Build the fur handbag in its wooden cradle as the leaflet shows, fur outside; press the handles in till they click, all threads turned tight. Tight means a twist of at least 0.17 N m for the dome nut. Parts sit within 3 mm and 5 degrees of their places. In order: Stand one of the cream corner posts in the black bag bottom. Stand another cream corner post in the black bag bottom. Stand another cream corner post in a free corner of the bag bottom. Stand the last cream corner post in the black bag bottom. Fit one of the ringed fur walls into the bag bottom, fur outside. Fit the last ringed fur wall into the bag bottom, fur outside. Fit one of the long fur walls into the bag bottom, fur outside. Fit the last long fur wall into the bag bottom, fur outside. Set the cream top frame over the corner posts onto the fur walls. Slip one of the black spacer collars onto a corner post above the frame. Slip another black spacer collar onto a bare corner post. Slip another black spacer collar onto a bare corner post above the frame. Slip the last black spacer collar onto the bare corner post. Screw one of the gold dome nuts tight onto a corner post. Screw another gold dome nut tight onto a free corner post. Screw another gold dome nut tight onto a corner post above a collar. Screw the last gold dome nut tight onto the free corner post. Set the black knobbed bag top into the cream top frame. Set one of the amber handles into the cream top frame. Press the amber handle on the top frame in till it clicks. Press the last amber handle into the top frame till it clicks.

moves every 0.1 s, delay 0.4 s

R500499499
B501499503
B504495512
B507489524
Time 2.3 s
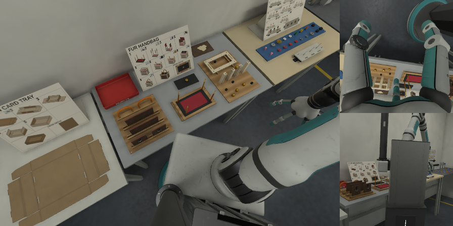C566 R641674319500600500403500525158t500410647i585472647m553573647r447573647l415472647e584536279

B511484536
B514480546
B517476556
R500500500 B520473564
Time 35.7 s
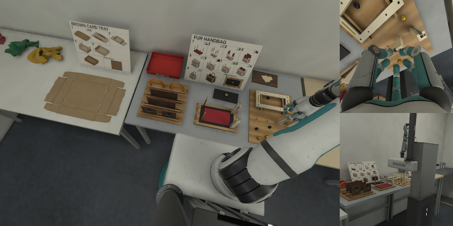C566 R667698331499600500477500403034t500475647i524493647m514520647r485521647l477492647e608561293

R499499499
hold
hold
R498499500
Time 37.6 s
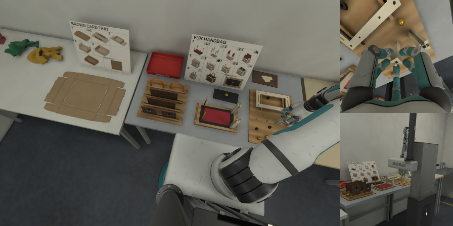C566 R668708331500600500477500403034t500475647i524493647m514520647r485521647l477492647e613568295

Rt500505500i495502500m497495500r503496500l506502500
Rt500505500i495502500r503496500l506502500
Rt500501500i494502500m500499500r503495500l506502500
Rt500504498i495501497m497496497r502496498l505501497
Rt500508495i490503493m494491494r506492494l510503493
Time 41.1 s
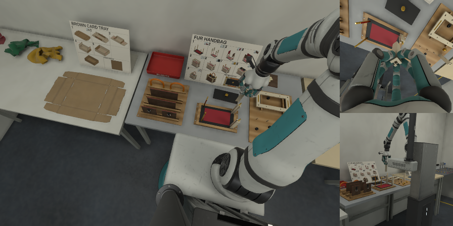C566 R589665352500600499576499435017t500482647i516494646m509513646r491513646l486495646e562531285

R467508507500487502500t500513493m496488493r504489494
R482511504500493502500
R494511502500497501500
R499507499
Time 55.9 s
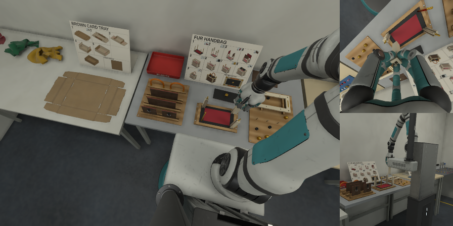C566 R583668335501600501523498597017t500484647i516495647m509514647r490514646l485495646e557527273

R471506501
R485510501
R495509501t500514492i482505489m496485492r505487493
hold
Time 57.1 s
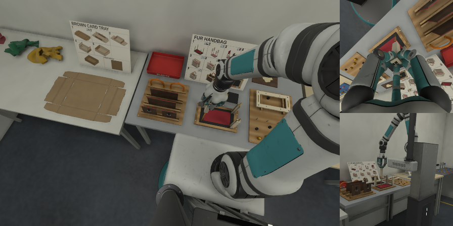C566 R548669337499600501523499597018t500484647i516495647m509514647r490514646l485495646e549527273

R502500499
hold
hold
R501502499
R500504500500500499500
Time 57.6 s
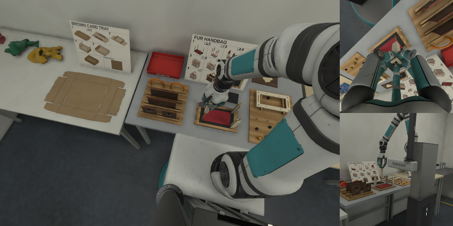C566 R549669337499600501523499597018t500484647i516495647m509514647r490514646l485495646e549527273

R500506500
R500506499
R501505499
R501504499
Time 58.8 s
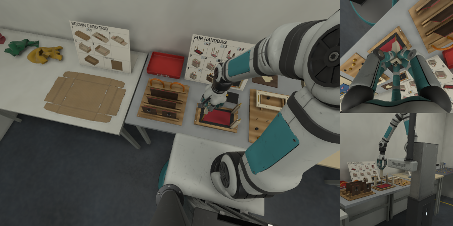C566 R548673337500600501523499597018t500483647i516495647m509514647r490514647l485495646e549528277

R501532499
R501533499
R501532498
R501529498i482504489m497485492
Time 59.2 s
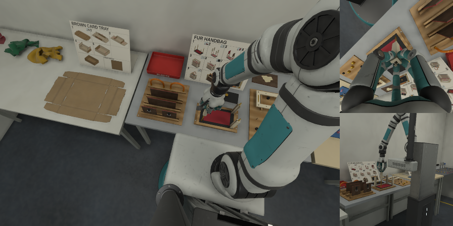C566 R548682337500600501525499597018t500483647i516495647m509514647r490514647l485495646e549531287

R501525499
R501518499
R501511499
R500504498
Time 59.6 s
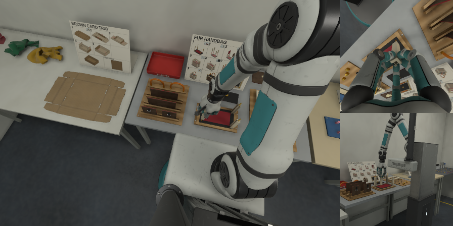C566 R548697337500600500525500597018t500483647i516495647m509514647r490514647l485495646e549538302

Rt500511494i487503493m497490495r504491496l511501494
Rt500504499i495501498m499496499r501497499l504500499
R501500499t500499500i501500500m501500500r499500500l499500500
Rm501500500
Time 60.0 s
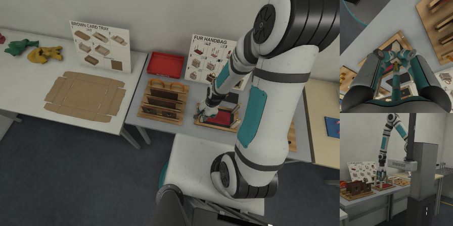C566 R548706337500600501525500597018t500483647i515495647m509514647r490514647l485494646e549545310

Rt500499499m501500499r499501499
Ri500500499m501501499l499500499
Rt500497500i503499500m502502500r498503500l497499500
Rt500493499i507498499m505505500r496506500l493497500
Rt500493499i508497499m505505500l492497500
Rt500496499i505498500m503504500r498503500l495499500
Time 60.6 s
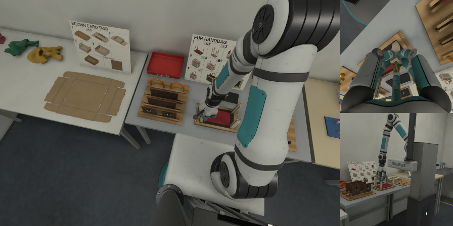C566 R548706337500600501525499597021t500481648i517494647m510515647r489515647l483494646e549545310

Rt500499500i502499500m501502500l498500500
Rt500501500
hold
hold
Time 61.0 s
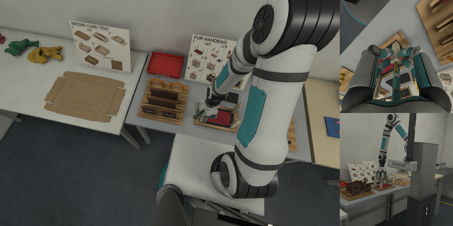C566 R548706337499600501525499597034t500475646i523492646m514519647r485520646l477492646e549545310

R501493499
R501486499
R500477499
R500470498
R500469498
R499473499t500497500i502500500m501502500r499502500l498499500
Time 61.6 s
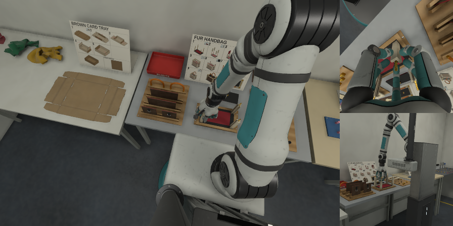C566 R548704337499600501525499597034t500475646i524492646m515521647r485521646l476492646e549544309

R491481500t500495500i504499500m503504500r497504500l496499500
R481490500
R467497501500499500500
R455501502500498500500
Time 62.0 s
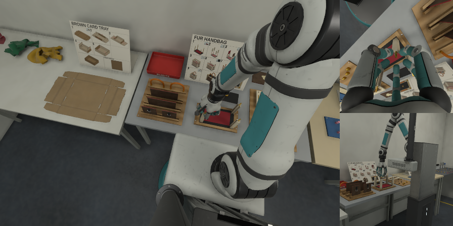C566 R548692337499600501525499597034t500475646i524492646m515521647r485521646l476492646e549536298

R447505502
R444508501500499500500
R443510502
R445513502500499501500
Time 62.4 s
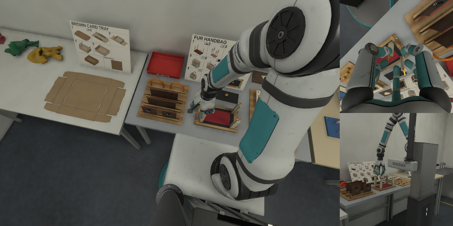C566 R537688338500600501524499597044t500470646i528491646m517524647r482524646l472491646e545534293

R453514501
R463514500500499501500
R476513500
R488510500
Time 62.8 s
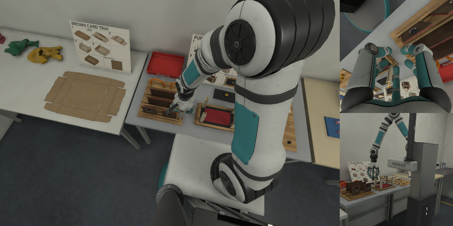C566 R512692340501600501523499597044t500470646i528491646m517524647r482525646l472491646e532538297

R497505499
hold
R501499499
hold
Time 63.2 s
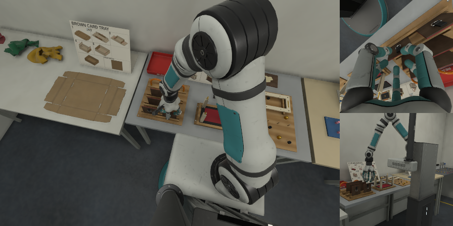C566 R498699340501600501522499598044t500470646i528491646m518524647r482525646l472491646e522544301

hold
hold
R500504500
R500509500499500500500
R500514500
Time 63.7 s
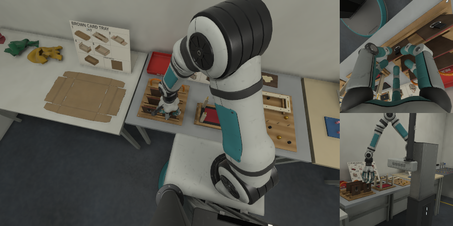C566 R498699340500600501522499598044t500470646i528491646m518524647r482525646l472491646e521545302

R500517500
R500514500
R501509499
R501504498
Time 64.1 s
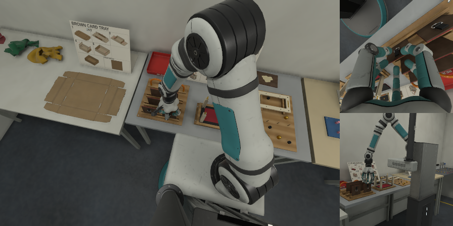C566 R497702341500600500522500598044t500470646i528491646m518524647r482525646l472491646e520546304

hold
R501499499
Rt500501500i499500500m499498500r501499500
Rt500505500i496501500m497496500r503496500l504501500
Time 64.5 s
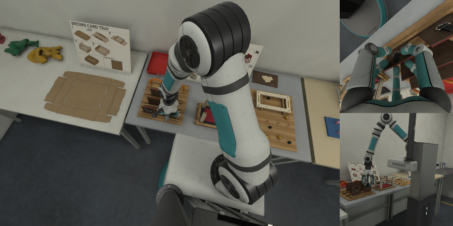C566 R497708341501600500522500598044t500470646i528491646m518524647r482525646l472491646e517551308

Rm497496500
Rt500505500i496501500m497496500r503496500
Rt500505500i496502500m497496500r503496500l504501500
Rt500504500i496502500m497496500r503496500l504501501
Rt500505500i496502500m497495500r503496500
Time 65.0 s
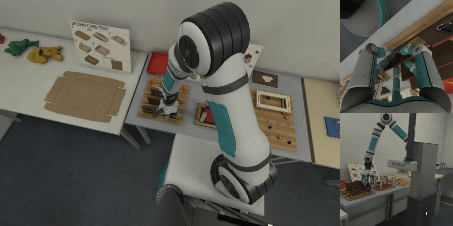C566 R497708341500600500522500598039t500473646i526491646m516522647r484523647l473491646e517551308

Rt500505500i495501500m497495500r503496500l504501500
Rt500505500i495501500m497495500r503496500l506502500
Rt500505500i495501500m496495500r503496500
Rt500505500i495502500m496495500r503496500l505502500
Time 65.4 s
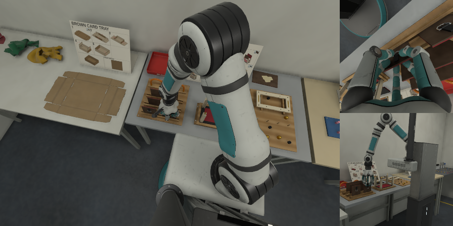C566 R497708341500600500522500598028t500479646i522493647m513518647r487518647l478493647e517551308

Rt500505500i495502500m499499499r503495500l506502499
Rt500505500i494502500r503495500l507503499
Rt500505500i493503499r501499499l507503499
Rt500505500i493503499l507503499
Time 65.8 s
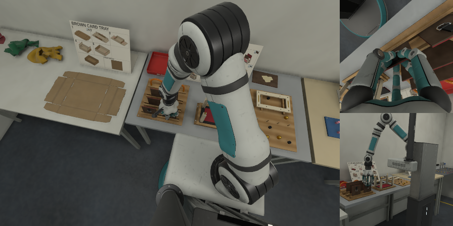C566 R497708341500600500522500598016t500485647i517494647m510513648r490514647l482494647e517551308

Rt500505499i492504498l508503498
Rt500503499i492503499r501497499l504502498
Rt500505496i489504493m495491495r506490494l511503493
Rt500510493i482506487m490485490r510484489l518505488
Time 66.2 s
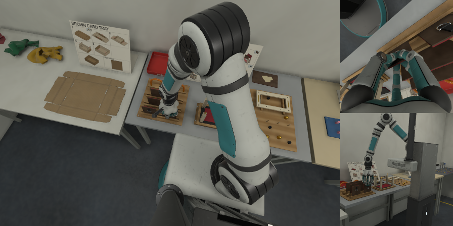C566 R497708341500600500522500598012t500490647i514495648m510514647r492513648l486495648e517551308

Rt500514491i477507483m488481487r513480486l523507485
Rm489483488r512482487
Ri478507485m490484489r511483488
Rt500512492l521507486
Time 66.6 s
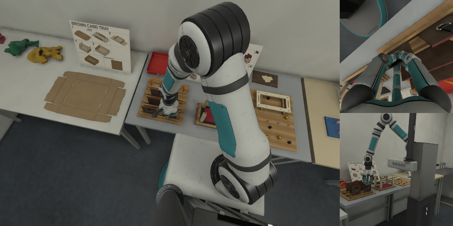C566 R497708341500600500522500598010t500492646i512496649m509514647r492513647l487496648e517551308

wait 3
R501493499
R501486499
R501476499
R502467499500502500500i479507485m491484489r510483488
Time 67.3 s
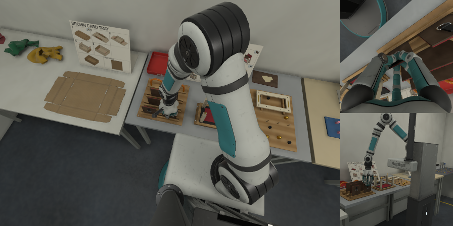C566 R497708341500600500522500598007t500493645i511496648m508512646r493512646l488496647e517551308

R510459501500508500500
R520455502500516500500
R532456504500527501500
R541459505500535501500
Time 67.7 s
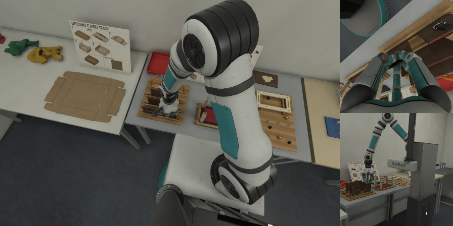C566 R497703341500600500522500598007t500493645i511496648m508512646r493512646l488496647e519547304

R547464507500540500500
R550468508500542500500
R552474508499544500500
R552478508499544500500t500513492i479507486m492483489l522506486
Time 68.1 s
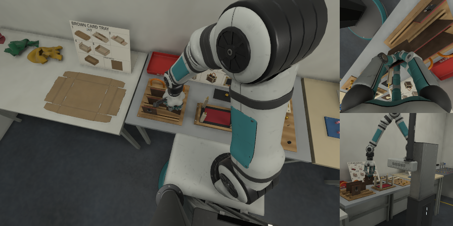C566 R506684342499600500545500589007t500494645i511496648m508512646r493512646l488496647e531536293

R550483508499543500500
R548489507500541500500
R539498505500533499500
R528505504499523499500
